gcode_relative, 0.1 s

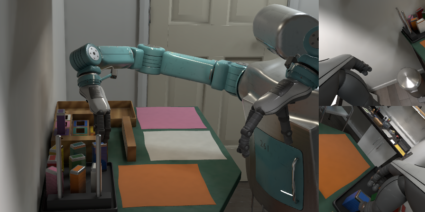R 594 -244 912, 0 0 -100, 11 99 0, 36, tips 15 21 124, 21 72 125, 4 73 125. L 418 221 1043, 0 0 -100, -100 0 0, 96, tips 15 12 123, 21 -106 124, 4 -106 125. Base. Camera 1034 893 1416, -45 -83 -32, -88 47 4

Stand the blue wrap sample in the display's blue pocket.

T1 G91 G1 X0.0 Y-0.5 Z-2.2 A0.0 B0.0 C0.0 S36.6
